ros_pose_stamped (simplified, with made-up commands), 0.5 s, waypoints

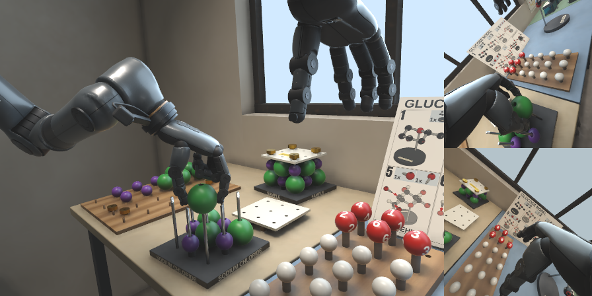R 502 -341 292, 0 0 -100, 100 0 0, 96, tips 17 -13 122, 29 106 123, 6 107 125, -18 107 121. L 445 -127 143, 0 0 -100, -85 52 0, 28, tips 17 -15 124, 26 -74 125, 6 -45 64, -14 -43 56. Base. Camera 174 -570 329, 57 80 -20, 80 -59 -8
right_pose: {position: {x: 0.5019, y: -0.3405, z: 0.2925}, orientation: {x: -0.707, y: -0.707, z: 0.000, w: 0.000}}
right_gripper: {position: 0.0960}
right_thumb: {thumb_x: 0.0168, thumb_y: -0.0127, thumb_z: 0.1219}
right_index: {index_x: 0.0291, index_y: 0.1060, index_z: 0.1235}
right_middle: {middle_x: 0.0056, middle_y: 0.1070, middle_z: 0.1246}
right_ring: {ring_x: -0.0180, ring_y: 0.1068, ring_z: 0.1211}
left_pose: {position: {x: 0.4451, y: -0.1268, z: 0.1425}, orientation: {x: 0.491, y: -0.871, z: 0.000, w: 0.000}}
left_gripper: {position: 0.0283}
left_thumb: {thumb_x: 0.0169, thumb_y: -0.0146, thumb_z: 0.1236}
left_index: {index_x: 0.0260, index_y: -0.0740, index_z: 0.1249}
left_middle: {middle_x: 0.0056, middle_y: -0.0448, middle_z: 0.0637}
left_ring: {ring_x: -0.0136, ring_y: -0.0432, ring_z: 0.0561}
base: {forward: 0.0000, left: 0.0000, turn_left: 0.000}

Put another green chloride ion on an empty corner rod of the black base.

right_pose: {position: {x: 0.5023, y: -0.3400, z: 0.2926}, orientation: {x: -0.707, y: -0.707, z: 0.001, w: 0.000}}
left_pose: {position: {x: 0.4451, y: -0.1268, z: 0.1125}, orientation: {x: 0.490, y: -0.872, z: 0.003, w: 0.002}}
left_gripper: {position: 0.0133}
left_thumb: {thumb_x: 0.0190, thumb_y: -0.0312, thumb_z: 0.1215}
left_index: {index_x: 0.0250, index_y: -0.0583, index_z: 0.1216}
left_middle: {middle_x: 0.0056, middle_y: -0.0449, middle_z: 0.0636}
left_ring: {ring_x: -0.0134, ring_y: -0.0433, ring_z: 0.0562}
base: {forward: 0.0001, left: 0.0000, turn_left: 0.000}
